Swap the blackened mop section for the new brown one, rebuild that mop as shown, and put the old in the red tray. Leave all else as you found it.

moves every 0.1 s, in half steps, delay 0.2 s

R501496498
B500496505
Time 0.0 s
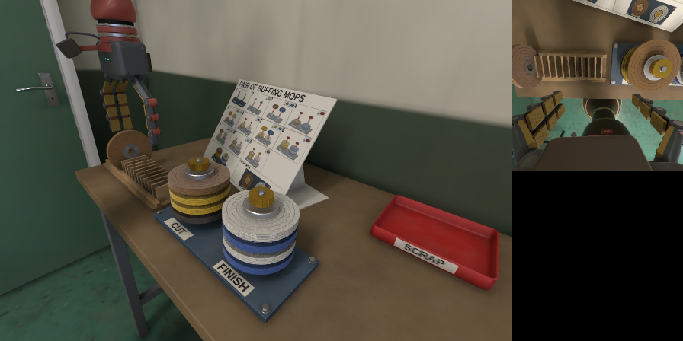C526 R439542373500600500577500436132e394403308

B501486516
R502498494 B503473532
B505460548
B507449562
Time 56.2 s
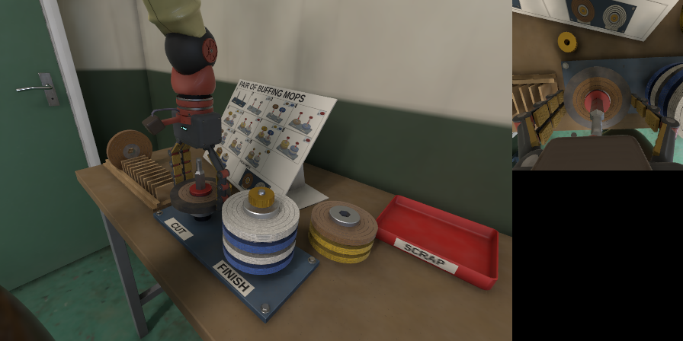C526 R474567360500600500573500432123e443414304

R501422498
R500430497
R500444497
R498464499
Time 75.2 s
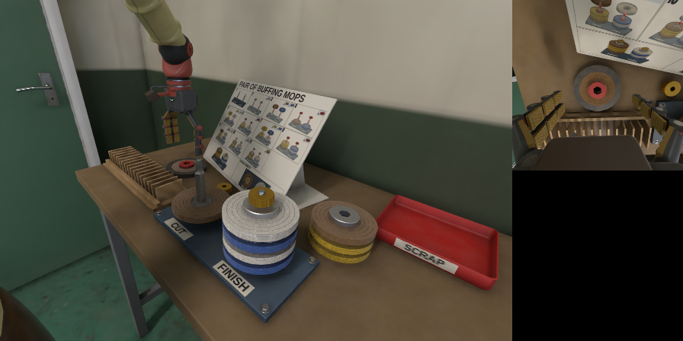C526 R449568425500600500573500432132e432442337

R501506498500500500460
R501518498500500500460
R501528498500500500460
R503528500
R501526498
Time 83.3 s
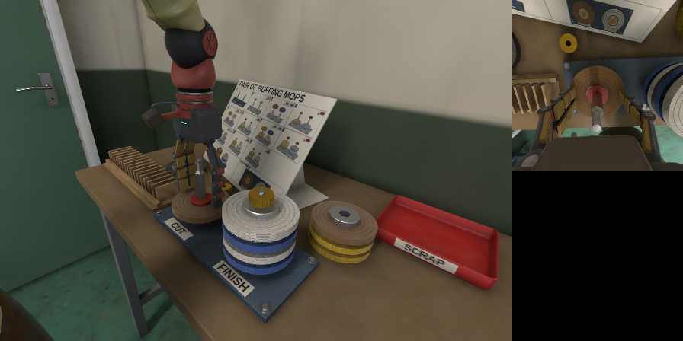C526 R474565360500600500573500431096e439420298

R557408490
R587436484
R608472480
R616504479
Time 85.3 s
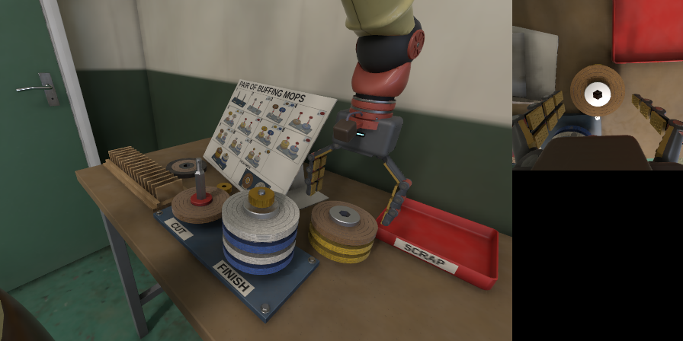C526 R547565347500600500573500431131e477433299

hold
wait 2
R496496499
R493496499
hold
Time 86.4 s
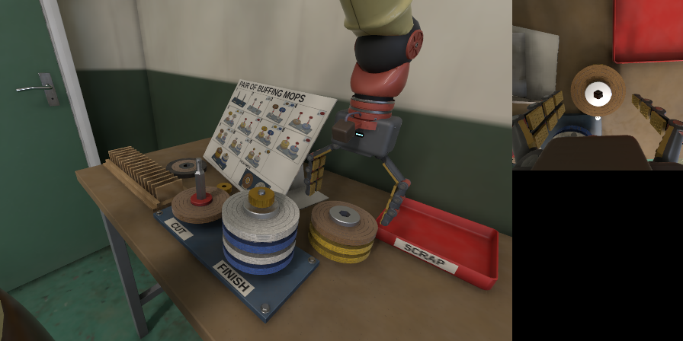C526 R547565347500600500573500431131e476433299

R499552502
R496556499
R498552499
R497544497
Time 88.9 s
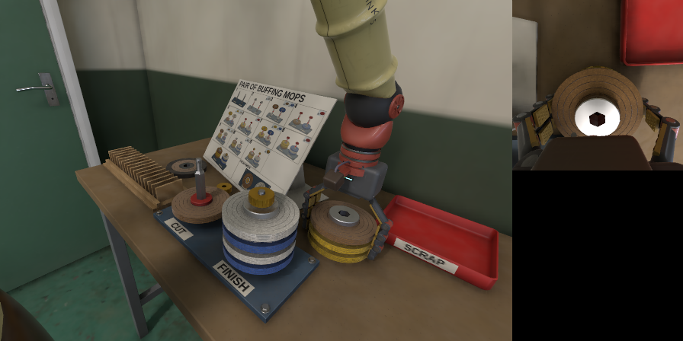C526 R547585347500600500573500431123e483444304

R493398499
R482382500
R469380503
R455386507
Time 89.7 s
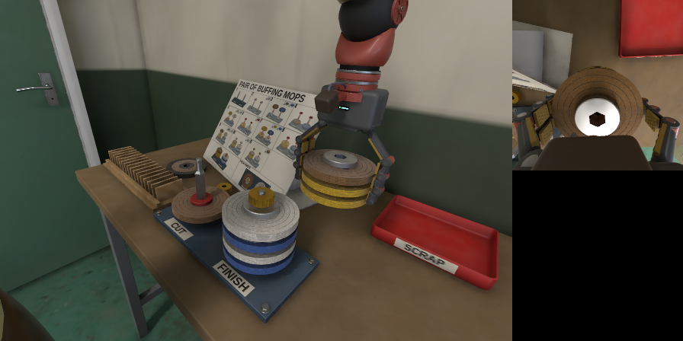C526 R538553349500600501573500431123e467425296

R388462519
R384476518
R382484519
R381490518
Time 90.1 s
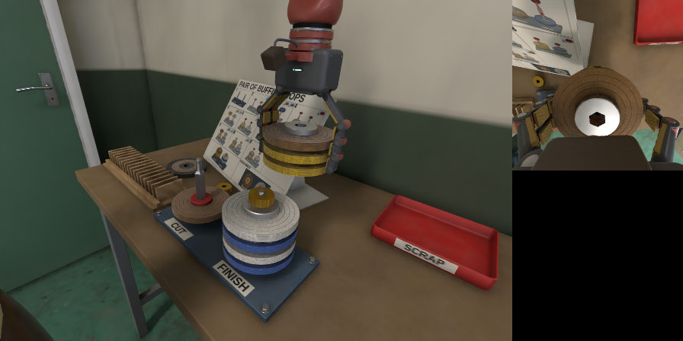C526 R518542352501600500573500431123e453416292

R380494520
R382494519
R385494519
R402500515
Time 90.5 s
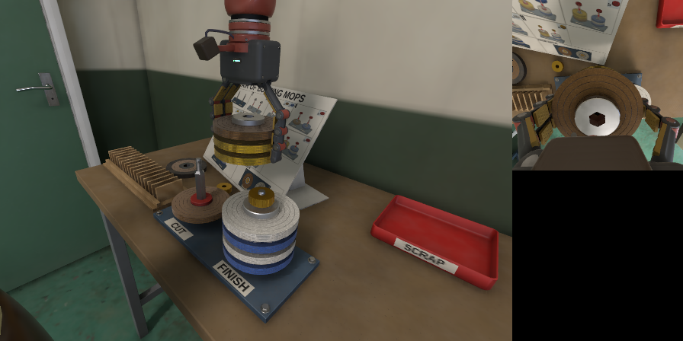C526 R495540356501600500573500431123e441411288

R430510509500498503500
R459512505
R482508503
hold
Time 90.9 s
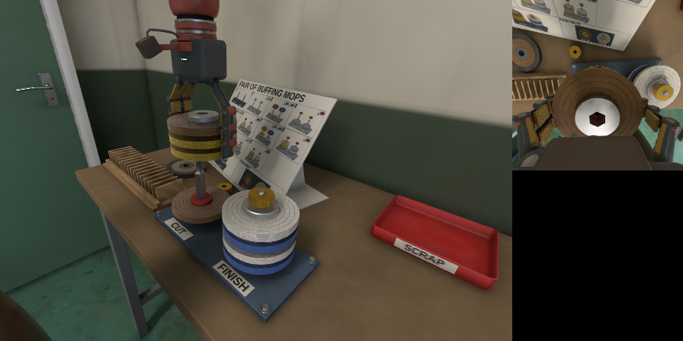C526 R476541360501600500573499432123e433410287

hold
hold
hold
hold
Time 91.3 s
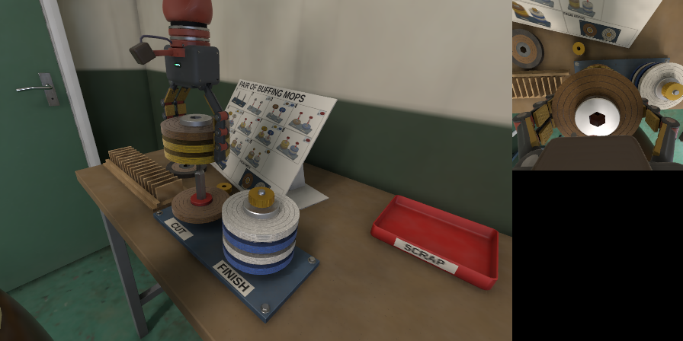C526 R474543361500600500573500432123e433410287

hold
hold
hold
R503496497
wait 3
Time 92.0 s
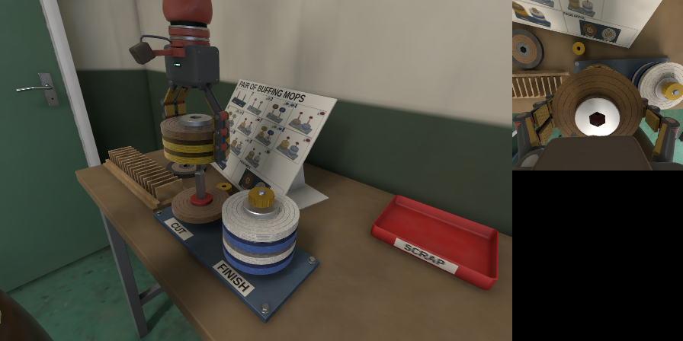C526 R474543360500600500573500432123e433410287

R498508496500504500500
R497522495500506500500
R497534495500506500500
R498536499
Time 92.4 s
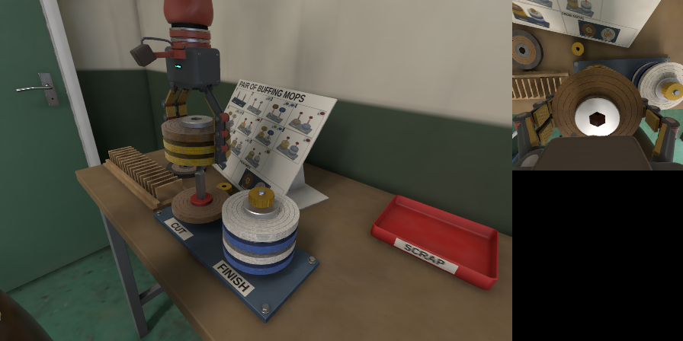C526 R474544360500600500572500431123e434410288

R498538499
R500538497
R500538497
R500540497
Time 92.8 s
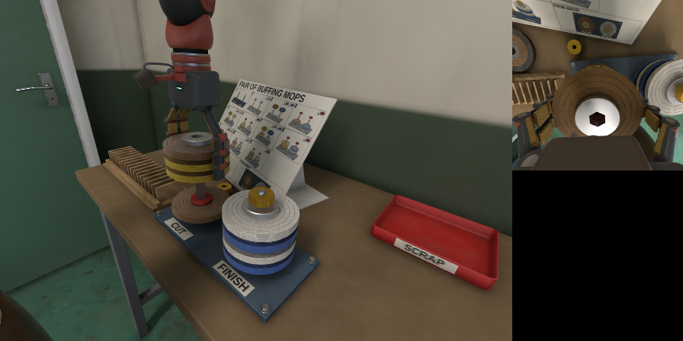C526 R474553360499600500571500430123e436413292

R500542497
R500542497
R500534497
R498528496
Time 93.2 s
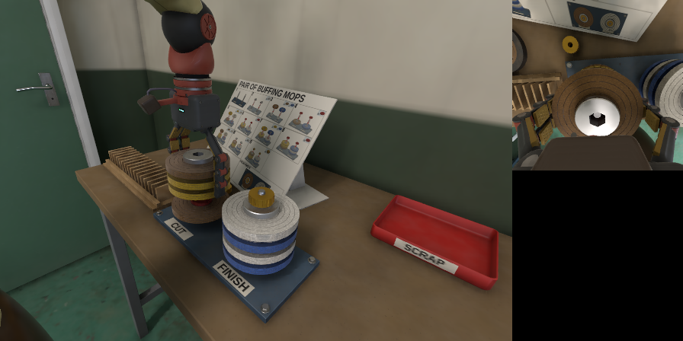C526 R474562360499600500571500430123e438416296

R498518499
R498512499
R500504497
hold
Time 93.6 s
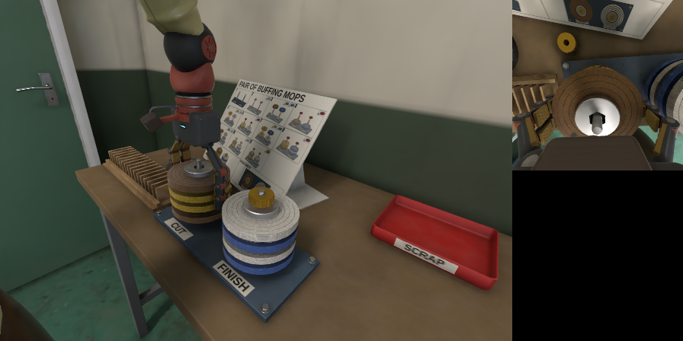C526 R474568360500600500571500430123e440419300

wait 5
R500498497500500500515
hold
hold
hold
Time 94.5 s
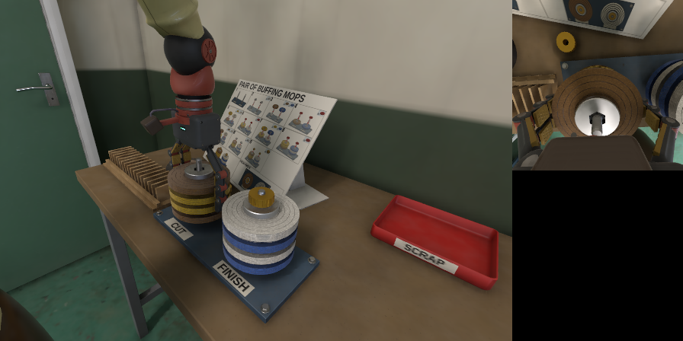C526 R474569360500600500571500430123e441420300

hold
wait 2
R498494499
R498476499
R498454499
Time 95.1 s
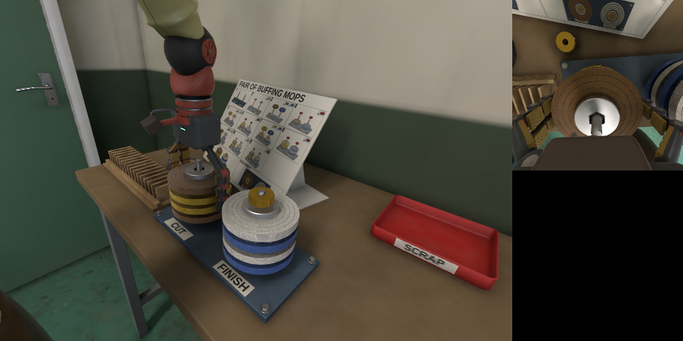C526 R474569360500600500571500430132e441420300

R501430498
R502418501
R506426521
R513446544500498500500
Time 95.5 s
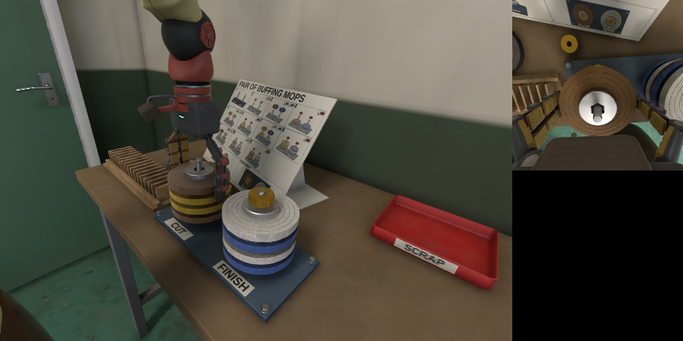C526 R474562360500600500571500430132e438416296

R521474575
R526496594499498502500
R528516601500498500500
R526532594
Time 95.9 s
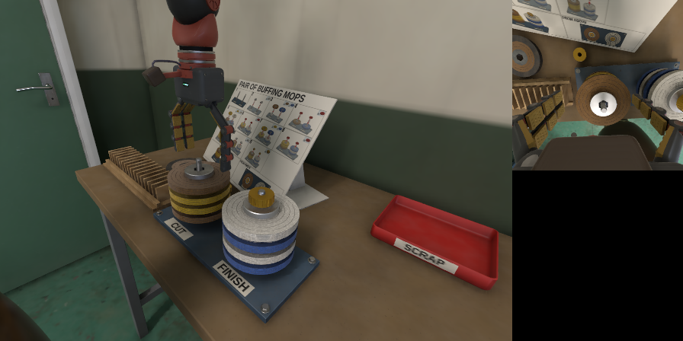C526 R476551368500600501572500430132e438414297

R521554575501498498500
R515570554
R507570529
R502550510
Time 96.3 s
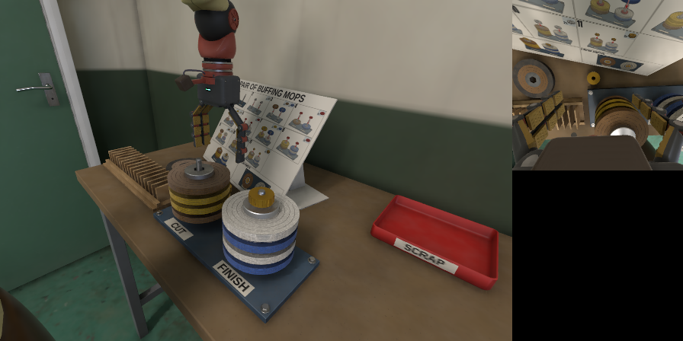C526 R482557388500600499572500431132e444424313

R500526500
R498508496
hold
R498498499
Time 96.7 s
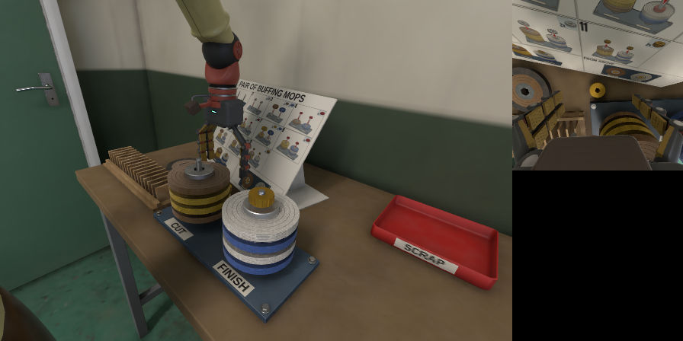C526 R483569392500600499573499431132e447431320

hold
hold
hold
hold
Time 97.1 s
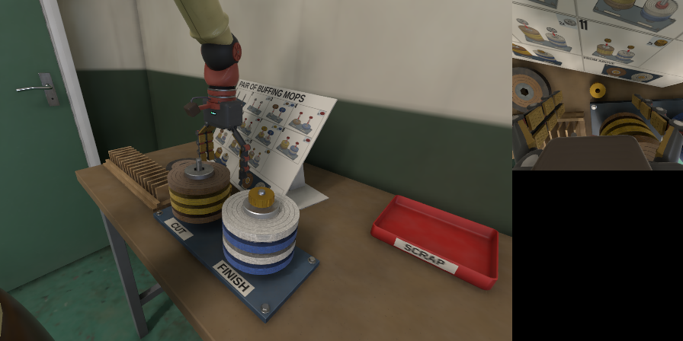C526 R483569392500600500573500431132e447431320

R500510497500500500460
R501526498500500500460
R500538497500500500460
R500540500
R498536499
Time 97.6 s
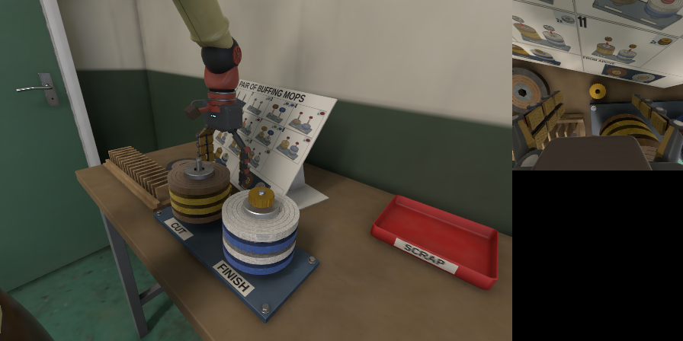C526 R483571392500600500573500431132e448432321

R500528497502500501460
R500516497502500501460
R500506497500500500460
R498498499501498498460
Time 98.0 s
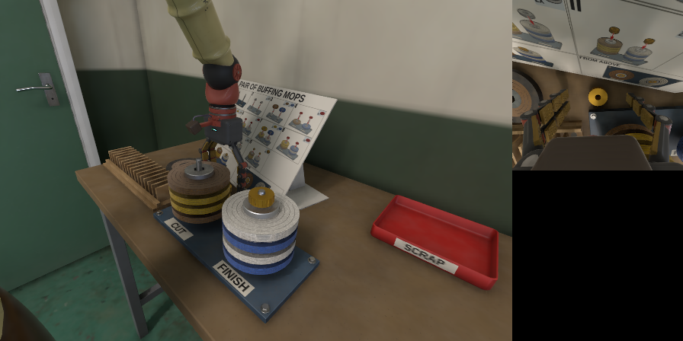C526 R483579392500600500573500431110e449436324

R498496499501498498464
hold
hold
hold
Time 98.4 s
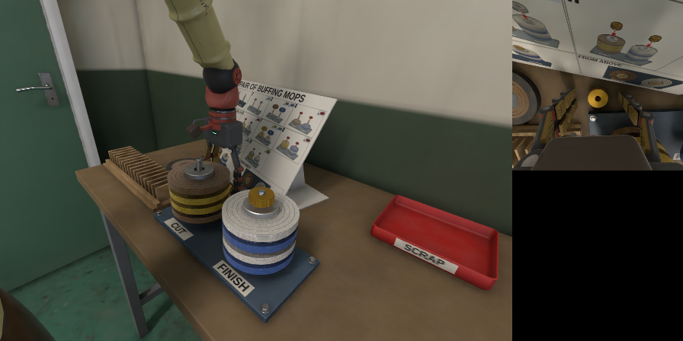C526 R483580392500600500573500432084e449437325

hold
hold
hold
R500498497500500500474
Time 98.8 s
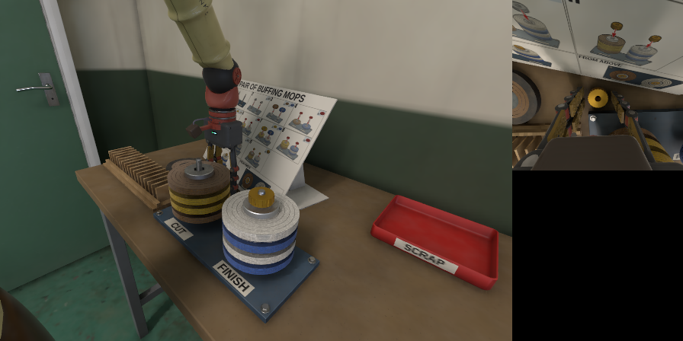C526 R483580392500600500573500432056e449437325

hold
hold
hold
hold
hold
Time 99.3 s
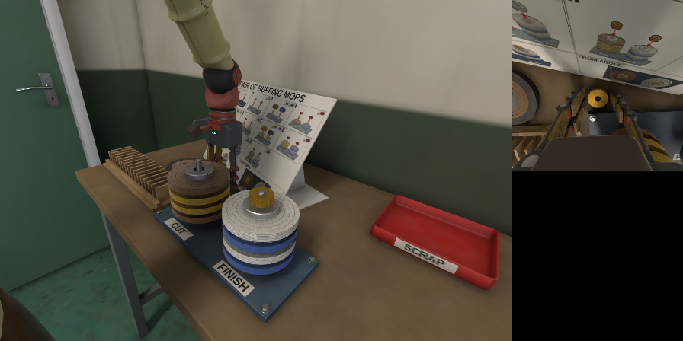C526 R483581392500600500573500432049e449437325

hold
hold
hold
R498496499500500500490
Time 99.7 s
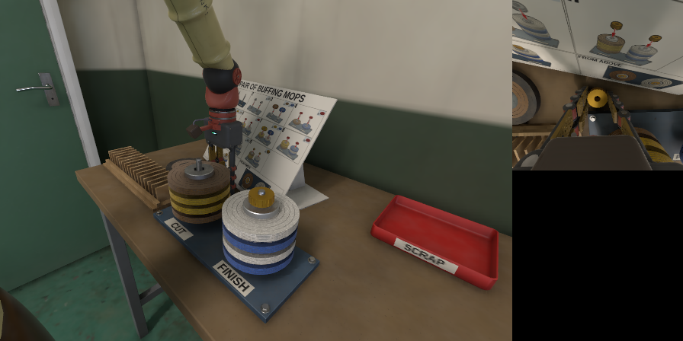C526 R483581392500600500573500432038e449437325

R498486499500498500500
R500468497500492500500
R501446498500472500500
R500430497500442500500
R498424496500416500500
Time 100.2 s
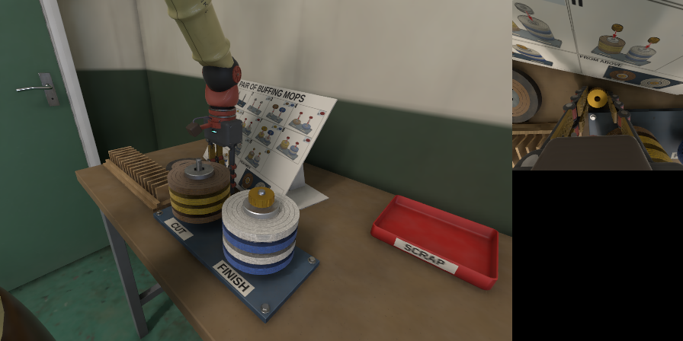C526 R483579392500600500575500433038e449436324

R498424493500406500500
R499426492500404500500
R498430490500404500500
R497432487500404500500
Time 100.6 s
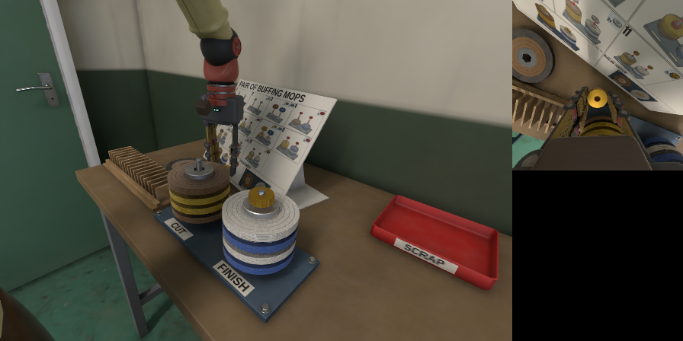C526 R483565391500600501598500478037e446428318

R496434486500406500500
R497436482500406500500
R495440478498404499500
R493446474498404499500
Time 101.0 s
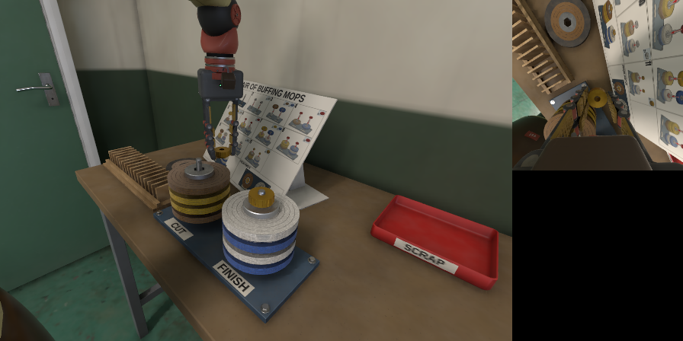C526 R482552389500600501590500543037e443421311

R492450470500404500500
R489458460500404500500
R488466451500404500500
R486476442500404500500
